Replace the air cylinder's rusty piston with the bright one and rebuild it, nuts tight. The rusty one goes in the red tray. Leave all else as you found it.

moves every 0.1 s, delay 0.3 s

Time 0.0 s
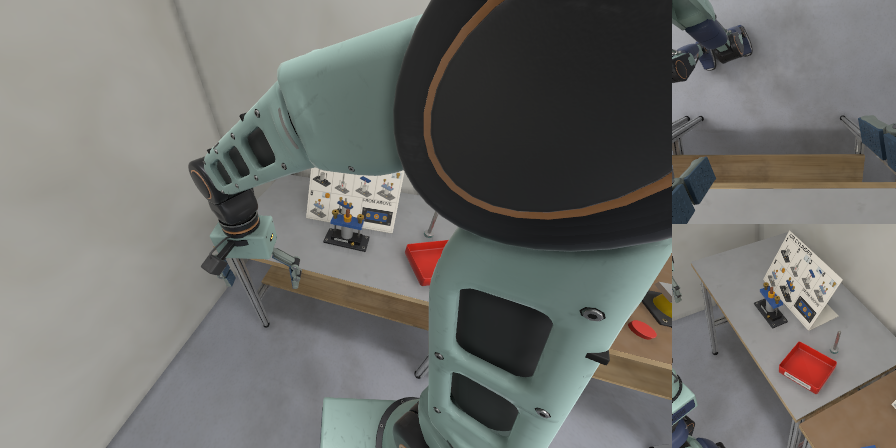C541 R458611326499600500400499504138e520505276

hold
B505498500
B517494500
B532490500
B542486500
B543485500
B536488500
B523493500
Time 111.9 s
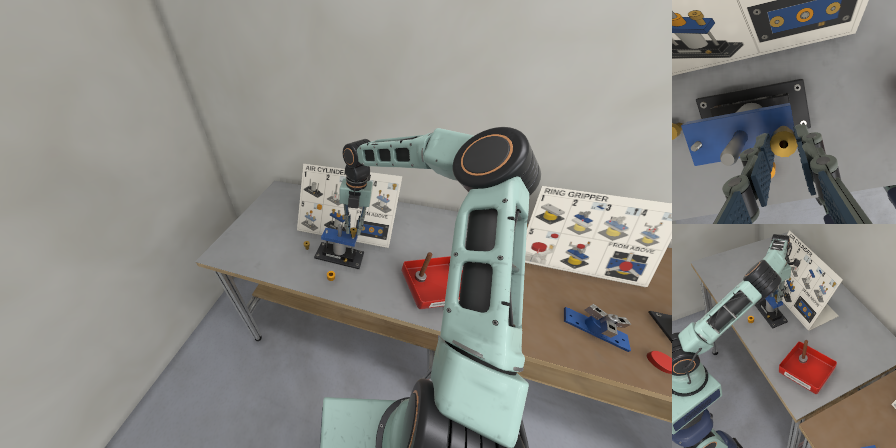C541 R515636399500600500598500478025e559541327

hold
R500501500500501500500
R500501500500506500500
R500501500500524500500e497498500
R500501500500542500500
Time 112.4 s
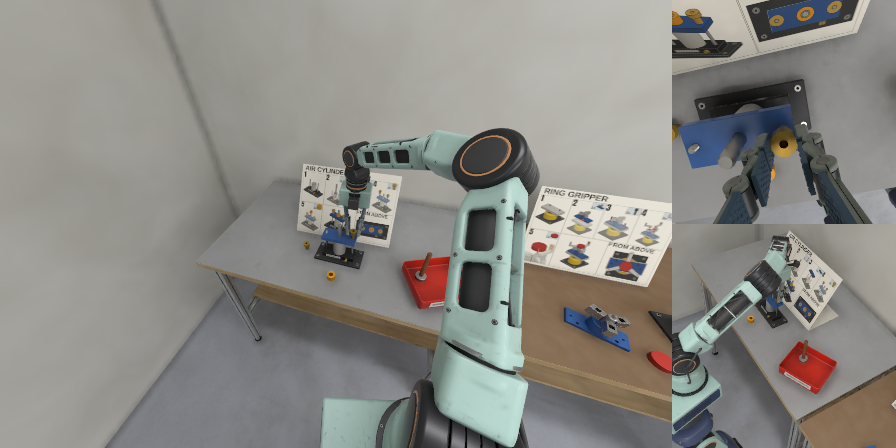C541 R515637399500600500598500478024e559541327

R500501500500550500500
R500501500500551500500
R500501500500552500500
R500501500500553499500
R500501500500552499500
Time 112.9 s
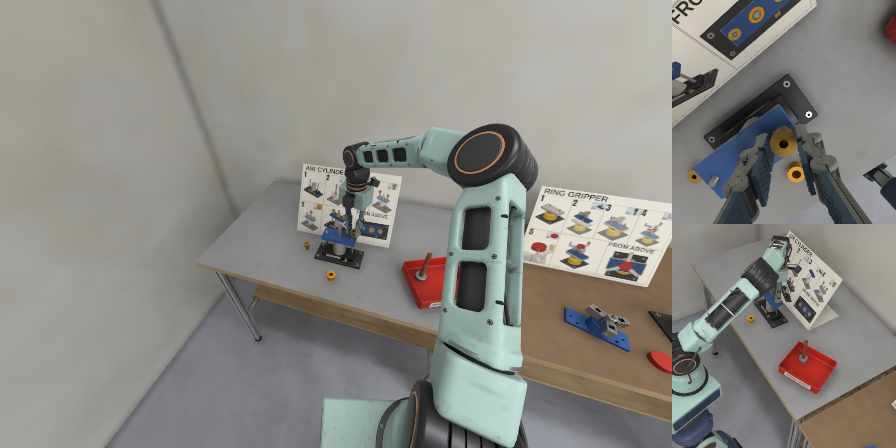C541 R515637399500600500565500424024e554538326

R501501499500551499500
R501501499500551500500e489495498
R501501499500551500500
R501501499500552499500
R501501499500551499500
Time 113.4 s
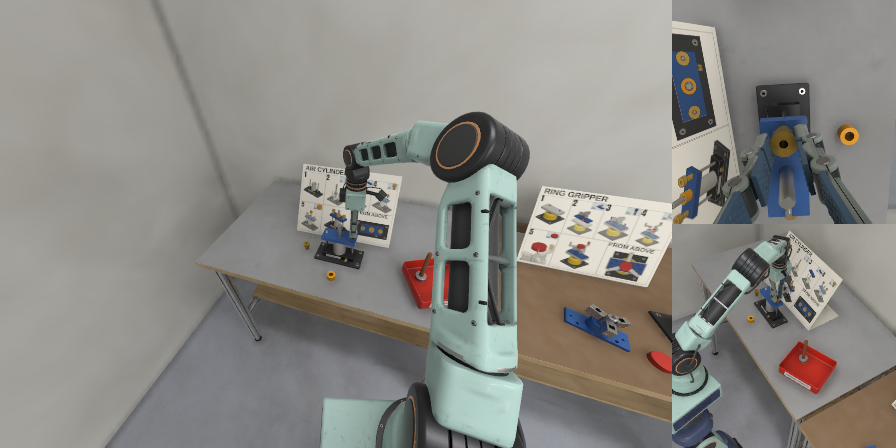C541 R515637399500600500472500404024e547533325

R501501498500551499500
R500501498500552499500
R500501498500552499500
R500501498500552499500
R500501498500551500500e489498499
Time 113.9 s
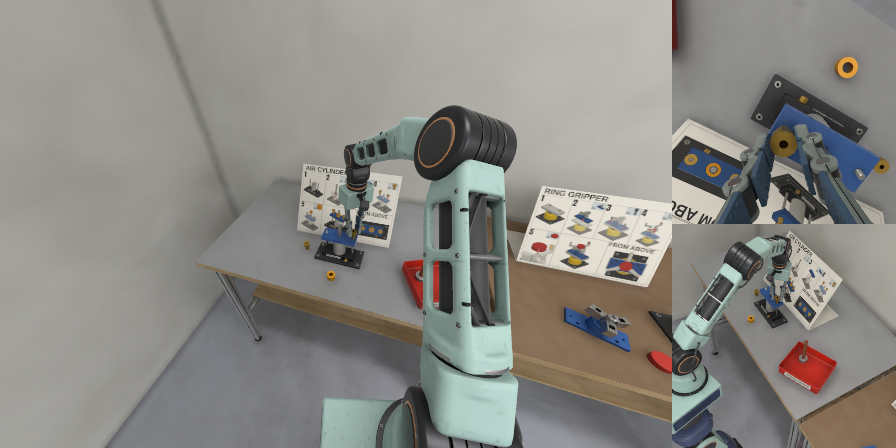C541 R515637399500600501402500481024e539531323

R500501498500552500500
R500501498500552500500
R500501499500552499500
R499501499499552499500
R499501499500551500500
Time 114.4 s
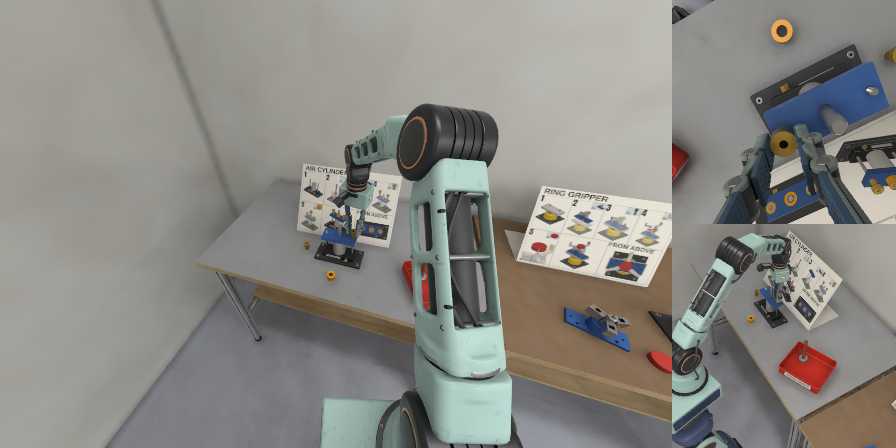C541 R515637399500600501430499572024e532529322

R499501499500551500500
R499501499500551499500
R499501499500552499500
R500501500500551499500e489501499
R500501500501551499500
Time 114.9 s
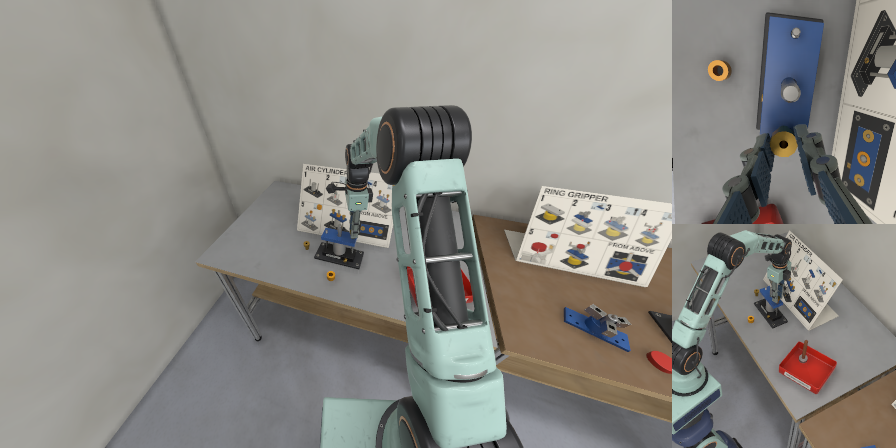C541 R515637399500600500513500599024e523529321

R500501500501549499500
R500501500501530500500
R500500500500510500500
hold
hold
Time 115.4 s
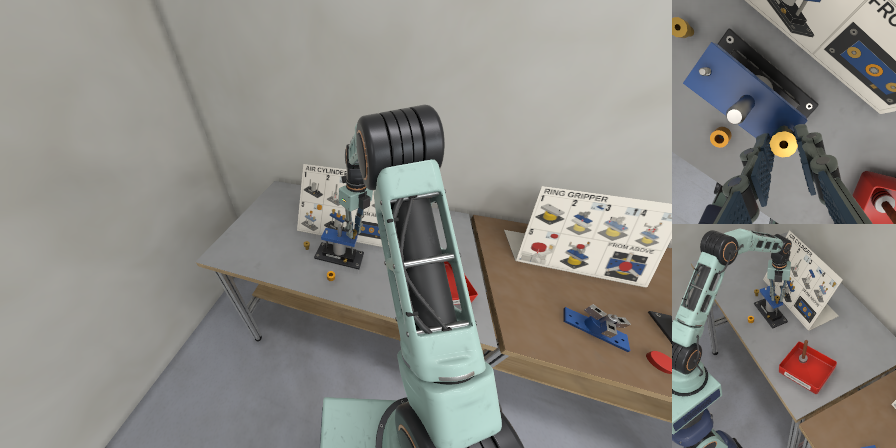C541 R515638399500600500587500550024e518530321

R500501500500499500515
R500501500500499500509
hold
hold
R500499500500497500500
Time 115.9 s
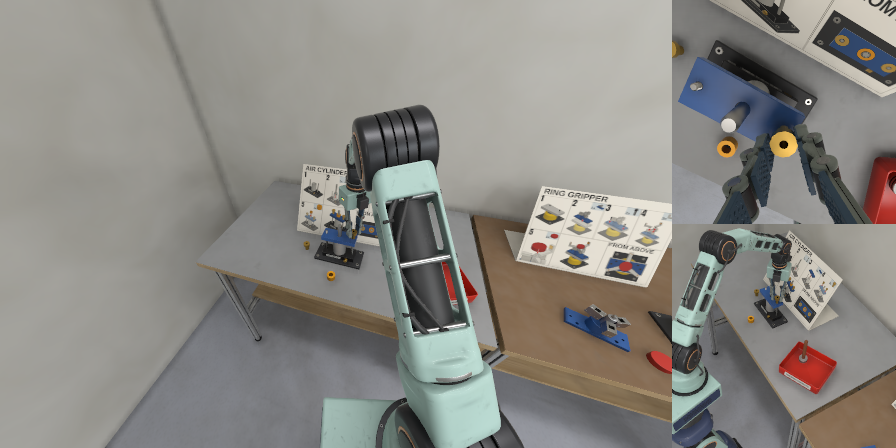C541 R515638399500600500588500547032e517530321

R500499500500479500500
R500500500500459500500
R501500500500450500500
R500500501499449500500
R500500501499448500500
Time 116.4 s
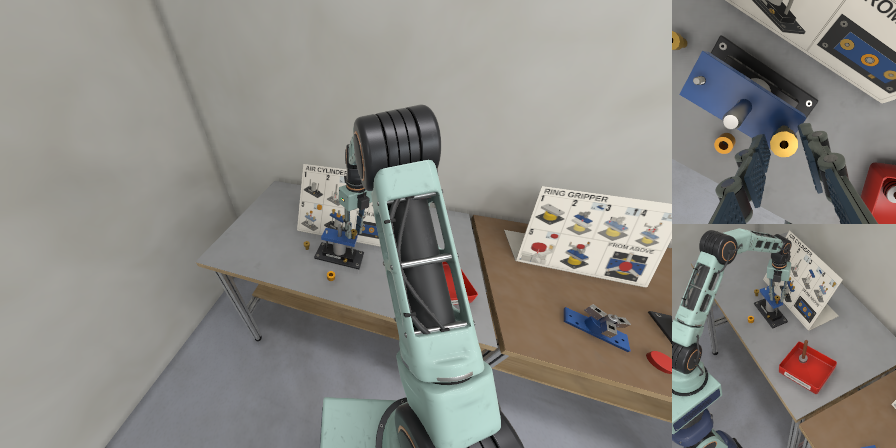C541 R515638399500600500576500565034e520530321

R500501500499448501500
R500500499500449501500
R500500500500450500500
R500500500499449500500e516502502
R500500500499449500500
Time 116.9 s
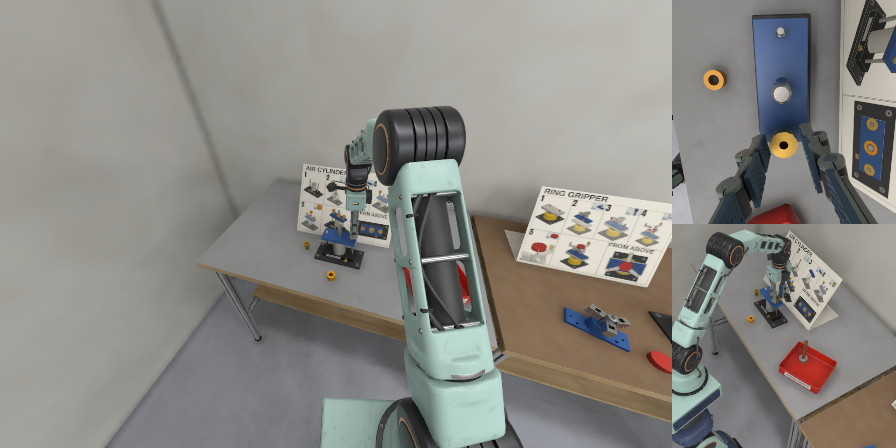C541 R515638399500600500487500599034e527529322

R500500500499449501500
R499500500499449501500
R500500500500449500500
R501500500500449500500
R500499500499449500500
